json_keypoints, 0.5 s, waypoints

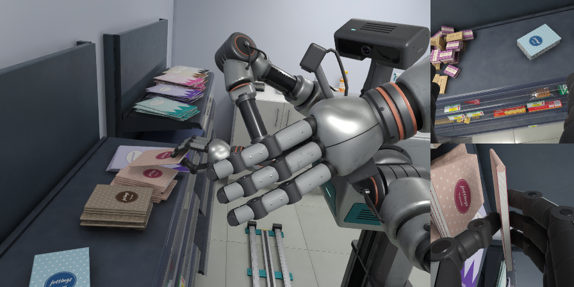R 527 7 1247, 96 -22 -18, 17 -4 98, 1, tips 0 -9 144, 23 10 147, 0 10 146, -23 10 147. L 402 508 1476, 85 -4 -53, -18 -96 -22, 126, tips 0 76 145, 23 -74 147, 0 -74 147, -23 -74 147. Base. Camera 437 849 1655, 0 -92 -40, -100 -4 9
{"right": {"points": [412.2, 33.8, 1268.1, 525.5, 7.5, 1236.8, 529.1, 6.7, 1257.3], "thumb": [0.0, -8.5, 144.1], "index": [23.0, 9.8, 146.9], "middle": [0.0, 10.0, 146.5], "ring": [-23.0, 10.2, 146.5]}, "left": {"points": [300.0, 512.7, 1539.8, 388.7, 438.1, 1460.5, 414.8, 578.3, 1492.4], "thumb": [0.0, 75.8, 144.9], "index": [23.0, -74.1, 146.5], "middle": [0.0, -74.1, 146.5], "ring": [-23.0, -74.1, 146.5]}, "base": [0.0, 0.0, 0.000]}

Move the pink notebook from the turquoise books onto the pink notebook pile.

{"right": {"points": [412.3, 24.5, 1219.5, 525.5, -2.8, 1188.6, 528.9, -3.6, 1208.2], "thumb": [0.0, 1.1, 140.5], "index": [23.0, -2.2, 141.9], "middle": [0.0, -0.2, 141.9], "ring": [-23.0, -0.1, 142.1]}, "left": {"points": [300.1, 513.0, 1539.7, 388.8, 438.4, 1460.4, 414.9, 578.5, 1492.3]}, "base": [0.0, -0.1, 0.000]}
